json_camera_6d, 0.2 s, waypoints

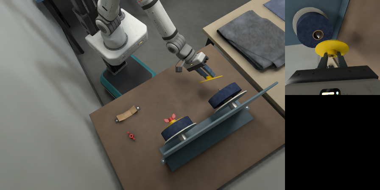R 320 -94 836, 76 61 23, -38 13 92, 31. Camera 1729, -12 -37 -92
{"arm": {"position": [0.320, -0.094, 0.836], "rotation": [-0.530, 0.781, -0.329, -0.378, 0.130, 0.917], "gripper": 0.031}}

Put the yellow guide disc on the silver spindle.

{"arm": {"position": [0.316, -0.086, 0.827], "rotation": [-0.464, 0.757, -0.460, -0.379, 0.299, 0.876], "gripper": 0.000}}
